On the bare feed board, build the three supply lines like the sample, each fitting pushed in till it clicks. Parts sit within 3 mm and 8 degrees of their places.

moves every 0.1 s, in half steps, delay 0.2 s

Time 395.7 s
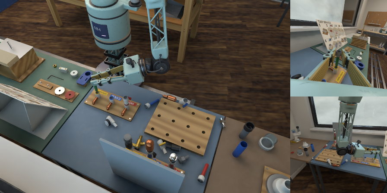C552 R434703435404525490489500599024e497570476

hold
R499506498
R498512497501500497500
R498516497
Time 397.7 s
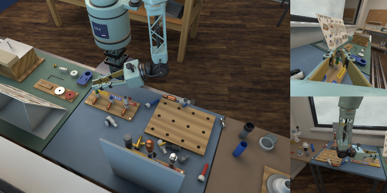C552 R434711435404527489489500599024e498576473

R500500500
R500498500502502499500
hold
hold
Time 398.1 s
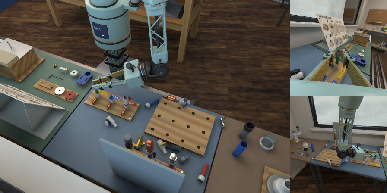C552 R434711435404527489489500599024e498575473

R500500500500500500500
R500500500500498500514
hold
hold
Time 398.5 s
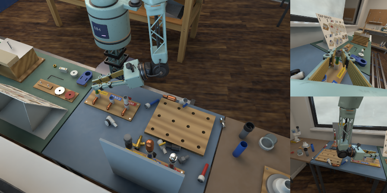C552 R434711435404527489488500599024e498575473

hold
hold
hold
hold
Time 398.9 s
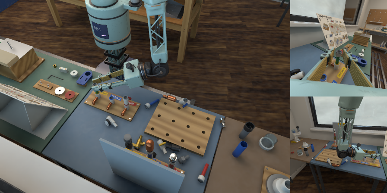C552 R434711435404527488488500599038e498575473

R505498501
R513492502
R530480504
R549470504499502498503
R579466501494512485500
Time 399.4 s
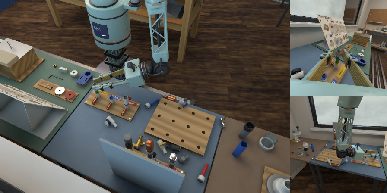C552 R436711435404527488488500599038e499574474

R604468496489522469500
R618476493487526461500
R622486488485526462500
R625494484485526462500
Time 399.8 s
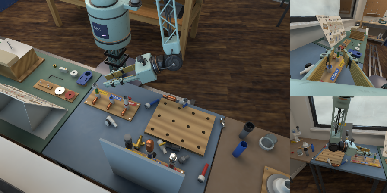C552 R454703435408540496498507600041e503565482

R622496483485524462500
R624500482487524461500
R625502481487524461500
R625504481487524461500
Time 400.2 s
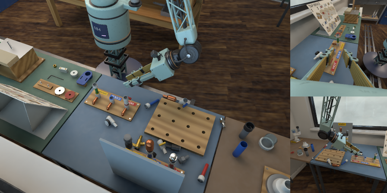C552 R481701432422562505519515597041e504558488

R624508482485524462500
R624512482486524460500
R623514481486524460500
R622518479485526458500
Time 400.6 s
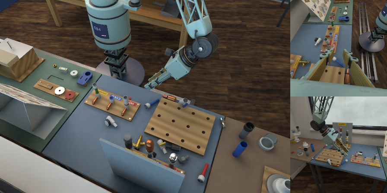C552 R508702429441580510539517590041e505555491

R620524480484526456500
R606526483485524458500
R589528486486522460500
R565532488487520466500
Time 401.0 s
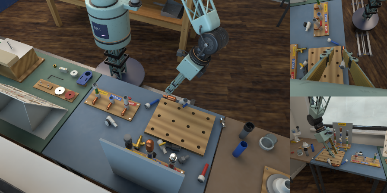C552 R533706425467594509559513580041e506555492

R542530492490516471500
R524524493493512479500
R509518495496508484500
R502510499
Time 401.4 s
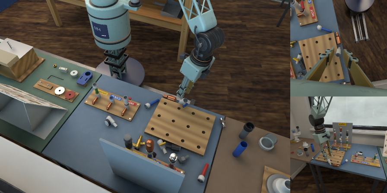C552 R546713423487599505571506571041e504553492

hold
hold
R500502500499500498500
hold
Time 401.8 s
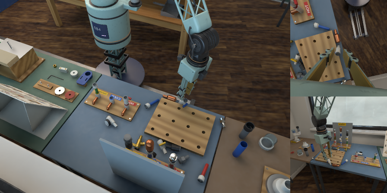C552 R547714423492600504573503569041e502552492

hold
R501514497
R498528497498502501500
R498540497
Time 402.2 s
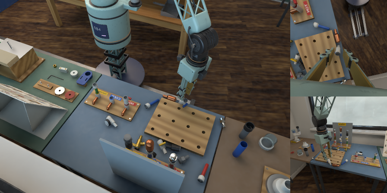C552 R547714423493600504573503569041e502551492

R497538499
R497532499
R498526501500500500500
R498516501
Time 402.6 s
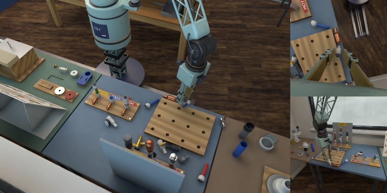C552 R546723422492600503573504568041e504556489

R500508500
R500502500
R500500500500500500460
hold
